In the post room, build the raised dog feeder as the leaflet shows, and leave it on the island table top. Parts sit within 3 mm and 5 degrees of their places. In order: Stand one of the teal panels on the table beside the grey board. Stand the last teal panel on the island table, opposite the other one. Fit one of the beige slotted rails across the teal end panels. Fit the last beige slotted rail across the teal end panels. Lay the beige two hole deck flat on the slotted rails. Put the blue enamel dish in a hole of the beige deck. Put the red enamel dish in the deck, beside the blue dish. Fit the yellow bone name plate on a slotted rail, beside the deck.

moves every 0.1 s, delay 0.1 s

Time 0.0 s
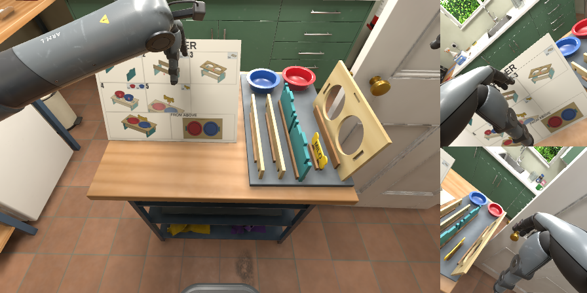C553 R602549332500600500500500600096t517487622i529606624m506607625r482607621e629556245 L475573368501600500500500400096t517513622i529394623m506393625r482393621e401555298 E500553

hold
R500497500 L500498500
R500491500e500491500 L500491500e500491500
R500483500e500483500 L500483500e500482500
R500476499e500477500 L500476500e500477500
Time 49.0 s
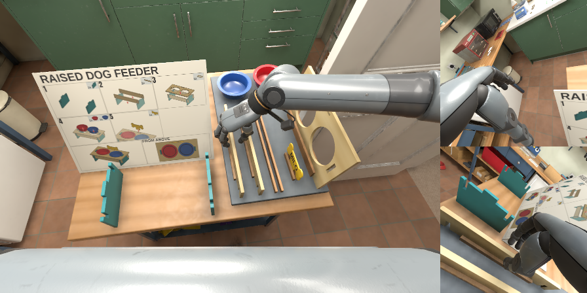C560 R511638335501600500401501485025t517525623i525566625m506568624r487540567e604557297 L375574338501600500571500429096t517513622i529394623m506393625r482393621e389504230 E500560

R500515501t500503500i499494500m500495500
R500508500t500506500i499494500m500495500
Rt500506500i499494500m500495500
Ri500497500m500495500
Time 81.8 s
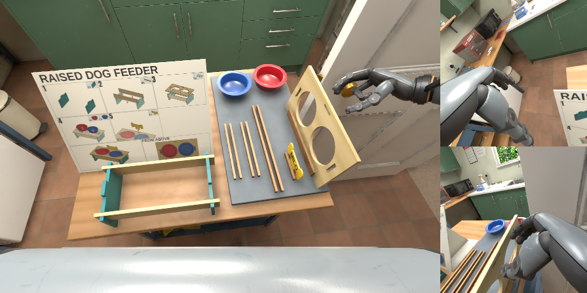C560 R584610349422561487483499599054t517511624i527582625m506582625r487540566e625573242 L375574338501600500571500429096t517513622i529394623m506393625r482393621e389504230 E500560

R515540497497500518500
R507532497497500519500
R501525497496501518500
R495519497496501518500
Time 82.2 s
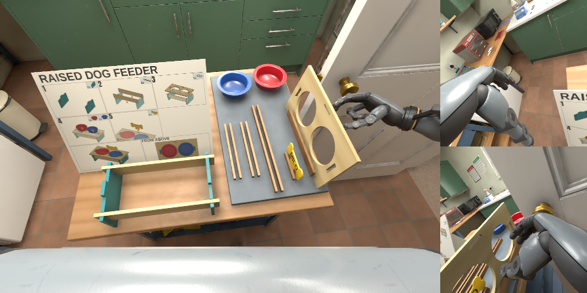C560 R589625347408536485484499599054t517511624i527582625m506582625r487540566e617589246 L375573338501600500571500429096t517513622i529394623m506393625r482393621e389504230 E500560

R492515496497501518500
R489511497497500517500
R488507497498500515500
R490504498498501511500
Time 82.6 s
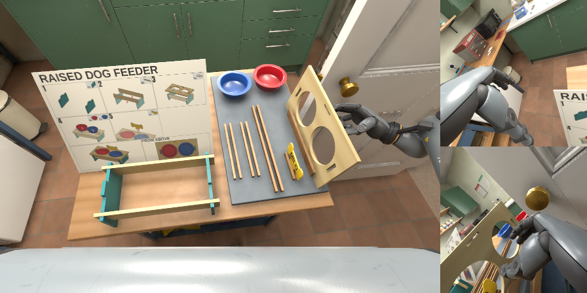C560 R584630346402510484484500599054t517511624i527582625m506582625r487540566e611597249 L375574338501600500571500429096t517513622i529394623m506393625r482393621e389504230 E500560

R493502499499501507500
R497500499500500504500
hold
hold
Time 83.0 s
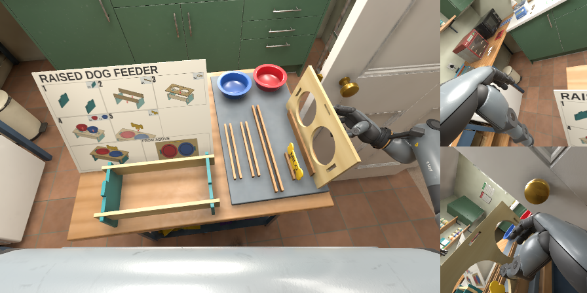C560 R582631345401500485485499599054t517511624i527582625m506582625r487540566e607601250 L375574338501600500571500429096t517513622i529394623m506393625r482393621e389504230 E500560

R500500501
R499500500t500505500i500497500m500497500
R493500498499500500500t500507500i500495500m500495500
R487501496m500495500e502499491
R481501495499501500500t500505500i500495500m500495500
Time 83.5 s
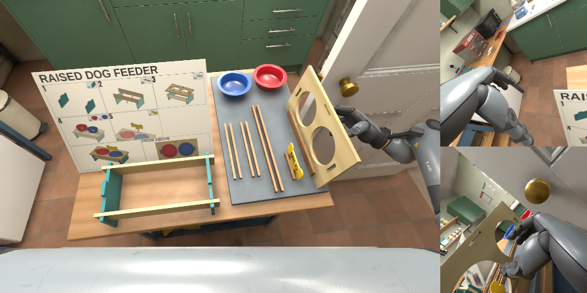C560 R581631345401500485485500599048t517515624i527580625m506580625r487540566e607601249 L375574338501600500571500429096t517513622i529394623m506393625r482393621e389504230 E500560

R478501495t500504500i500495500m500494500
R481500496t500504500i500495500m500494500
R486500498t500504500i500495500m500494500
R493500499t500504500i500495500m500494500
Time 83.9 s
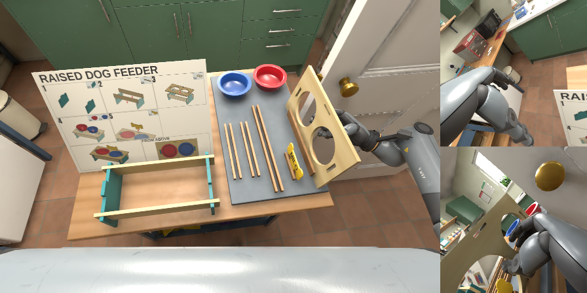C560 R573631343401500486486501599036t517520624i526573625m506573625r487540566e607602244 L375574338501600500571500429096t517513622i529394623m506393625r482393621e389504230 E500560

R498500500t500504500i500495500m500494500
Rt500504500i500495500m500494500
Rt500505500i500495500m500494500
Rt500505500i500495500m500494500
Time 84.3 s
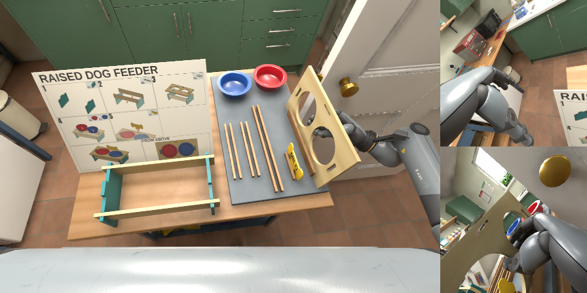C560 R571631343401500486486501599025t517525624i525567625m506566625r487540566e607602244 L375574338501600500571500429096t517513622i529394623m506393625r482393621e389504230 E500560

Rt500502500i500495500m500499500
Rt500500499i500495500m500500499
Rt500511497i500496499m500493497
Rt503530489i499488495m500484493r500500498
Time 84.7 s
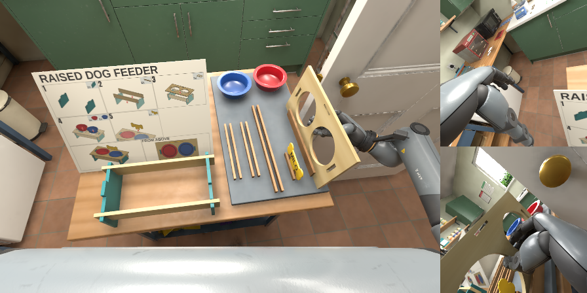C560 R571631343401500486486501599021t517526624i525563625m506564625r487540566e607602244 L375574338501600500571500429096t517513622i529394623m506393625r482393621e389504230 E500560

Rt506545479i498480491m500478489r500500497
Rt507548474i498477489m500476487
Rt507547475i498478490r500500497
Rt509546475r500497495
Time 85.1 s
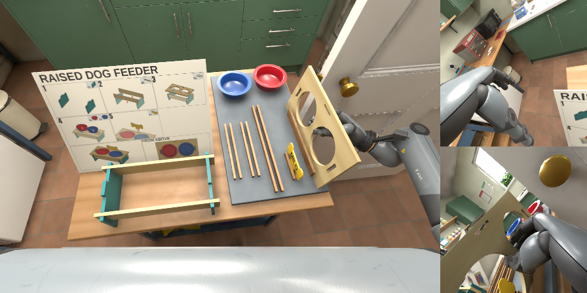C560 R571631343401500486486501599016t516529623i525562624m506562625r487540564e607602244 L375574338501600500571500429096t517513622i529394623m506393625r482393621e389504230 E500560

hold
hold
hold
Ri498477490
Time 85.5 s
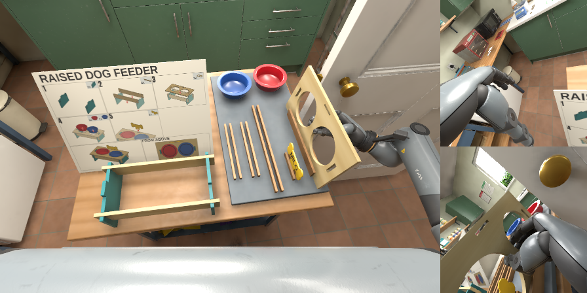C560 R571631343401500486486501599016t517529623i525562624m506562625r487537559e607602244 L375574338501600500571500429096t517513622i529394623m506393625r482393621e389504230 E500560

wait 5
R501493500
R502484500
R502477500
R503473500500499499500
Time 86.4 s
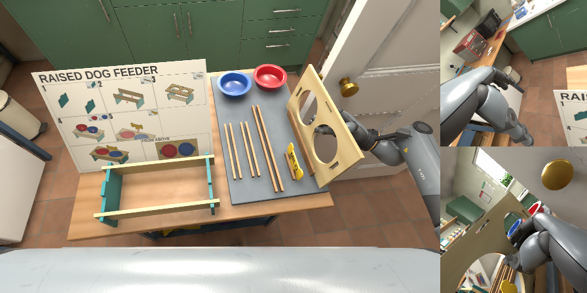C560 R571628343401500486486501599016t517529623i525562624m506562624r487537559e608601242 L375574338501600500571500429096t517513622i529394623m506393625r482393621e389504230 E500560

R502468501501497496500
R500463501501494493500e517479503
R494457501502490491500e520474508
R487452501503488489500
